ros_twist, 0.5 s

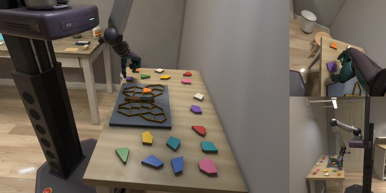R 231 244 44, 0 -1 -100, 22 98 0, 38, tips 15 10 124, 15 83 126, 6 44 74, -10 41 66, -21 40 59. Base. Camera 614 -515 444, -31 78 -54, 93 38 2

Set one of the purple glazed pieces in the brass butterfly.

twist: {linear: {x: 0.000, y: -0.001, z: -0.002}, angular: {x: 0.01, y: 0.01, z: 0.01}}
gripper: {position: 0.038}
thumb: {thumb_x: 0.000, thumb_y: 0.000, thumb_z: 0.000}
index: {index_x: 0.000, index_y: 0.000, index_z: 0.000}
middle: {middle_x: 0.000, middle_y: 0.000, middle_z: 0.000}
ring: {ring_x: 0.000, ring_y: 0.000, ring_z: 0.000}
little: {little_x: 0.000, little_y: 0.000, little_z: 0.000}
cmd_vel: {linear: {x: 0.000, y: 0.000}, angular: {z: 0.000}}
